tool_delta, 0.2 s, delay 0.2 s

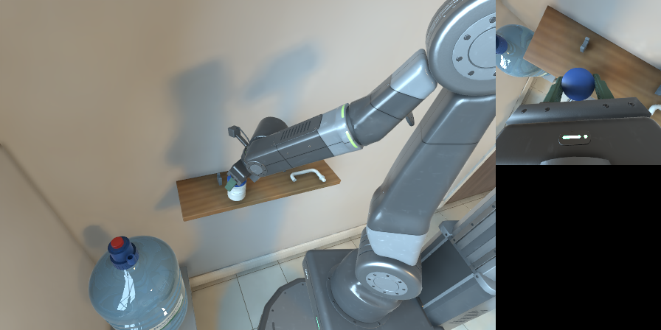R -5 532 512, -33 91 25, 60 0 80, 56. Base. Camera 1465, 4 67 74, 100 -6 0

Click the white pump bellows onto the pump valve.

R543409520507500485490 B500500500
